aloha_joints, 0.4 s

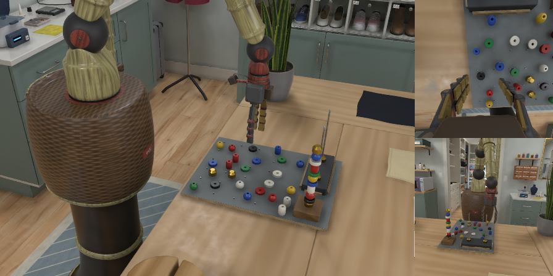R joints -18 22 30 102 -1 27 18, 511 152 92, -1 -1 -100, -1 -100 1, 76. Torso joints 378. Base. Camera 801 -1042 833, -30 79 -53, 94 35 0
[-0.307, 0.389, 0.519, 1.780, -0.011, 0.464, 0.322, 0.58, 0.378, 0.000, 0.000, 0.000]

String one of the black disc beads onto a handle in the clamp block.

[-0.324, 0.407, 0.534, 1.775, -0.012, 0.431, 0.340, 0.31, 0.378, 0.000, 0.000, 0.000]
